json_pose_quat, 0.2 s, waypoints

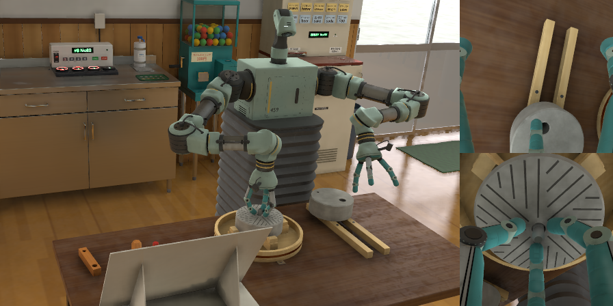R 453 -259 109, 3 -1 -100, -97 -26 -2, 29, tips 0 -23 147, 19 11 146, -20 11 147. L 514 149 180, 57 -8 -82, 57 -68 46, 142, tips 0 82 147, 71 -41 147, -71 -41 147. Base. Camera 1938 -1102 958, -84 40 -36, 41 91 7
{"right": {"position": [0.453, -0.259, 0.109], "rotation": [0.005, -0.794, 0.608, -0.012], "gripper": 0.029, "thumb": [0.000, -0.023, 0.147], "index": [0.019, 0.011, 0.146], "middle": [-0.020, 0.011, 0.147]}, "left": {"position": [0.514, 0.149, 0.180], "rotation": [0.153, 0.879, 0.371, 0.259], "gripper": 0.142, "thumb": [0.000, 0.082, 0.147], "index": [0.071, -0.041, 0.147], "middle": [-0.071, -0.041, 0.147]}, "base": [0.000, 0.000, 0.000]}

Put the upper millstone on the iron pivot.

{"right": {"position": [0.453, -0.259, 0.119], "rotation": [0.004, -0.794, 0.608, -0.015], "gripper": 0.030, "index": [0.019, 0.011, 0.147]}, "left": {"position": [0.512, 0.149, 0.178], "rotation": [0.151, 0.884, 0.366, 0.250], "thumb": [0.000, 0.081, 0.147], "middle": [-0.070, -0.041, 0.147]}, "base": [0.000, 0.001, 0.000]}
